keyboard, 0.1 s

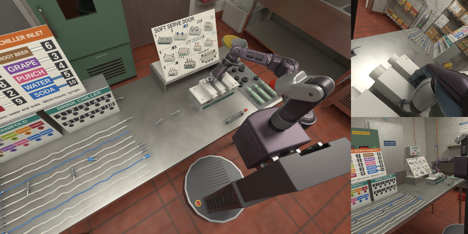R 275 758 703, 1 100 -3, -84 -1 -54, 34, tips 12 16 104, 17 62 105, 4 63 105, -11 63 102, -24 59 91. Base. Camera 1703, 3 86 52, 100 -4 0

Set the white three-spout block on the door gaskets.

> f2 x15
